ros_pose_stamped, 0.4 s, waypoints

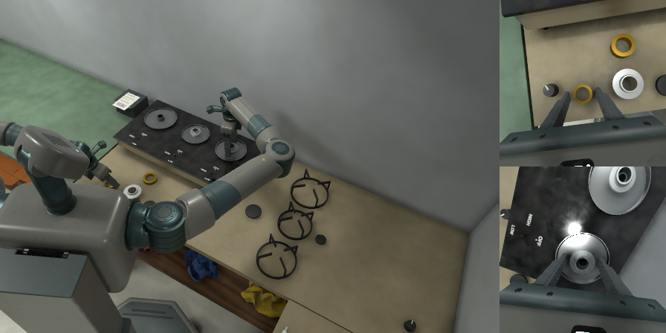R 674 -350 970, 0 0 -100, 98 -18 0, 77. L 497 137 886, 28 -13 -95, -42 -91 0, 62. Base. Camera -449 -463 2116, 66 2 -75, 7 -100 4
right_pose: {position: {x: 0.6737, y: -0.3495, z: 0.9696}, orientation: {x: -0.767, y: -0.642, z: 0.000, w: 0.001}}
right_gripper: {position: 0.0771}
left_pose: {position: {x: 0.4966, y: 0.1367, z: 0.8865}, orientation: {x: 0.964, y: -0.215, z: 0.152, w: 0.034}}
left_gripper: {position: 0.0621}
base: {forward: 0.0000, left: 0.0000, turn_left: 0.000}

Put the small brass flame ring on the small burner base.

right_pose: {position: {x: 0.6735, y: -0.3496, z: 0.9698}, orientation: {x: -0.767, y: -0.642, z: 0.000, w: 0.001}}
left_pose: {position: {x: 0.4961, y: 0.1364, z: 0.8781}, orientation: {x: 0.964, y: -0.215, z: 0.153, w: 0.032}}
base: {forward: 0.0000, left: 0.0001, turn_left: 0.000}
